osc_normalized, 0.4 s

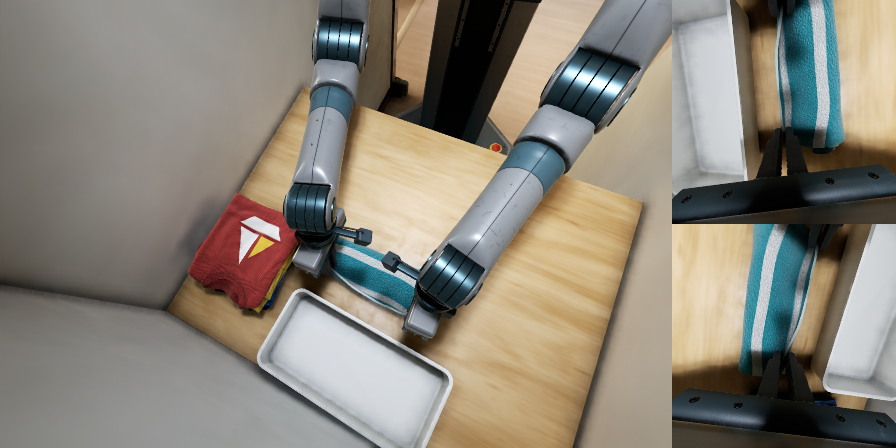R 665 -180 51, 14 2 -99, 99 -10 14, 13. L 712 18 45, 16 -9 -98, -98 10 -17, 8. Camera 789 -23 812, -27 -21 -94, -31 94 -12

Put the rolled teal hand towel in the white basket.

[0.044, -0.011, -0.003, 0.000, 0.000, 0.000, 0.75, -0.016, 0.003, -0.012, 0.020, -0.009, 0.000, 0.74]
